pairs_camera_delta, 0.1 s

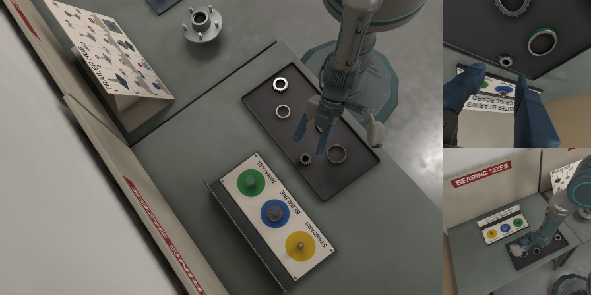R 272 3 1191, -8 76 64, 78 45 -44, 57. Camera 1254, -14 -30 -94

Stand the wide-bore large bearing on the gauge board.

position x=+27 y=-43 z=+15 rotation rx=+0.7 ry=+0.7 rz=-0.3 grip=+1
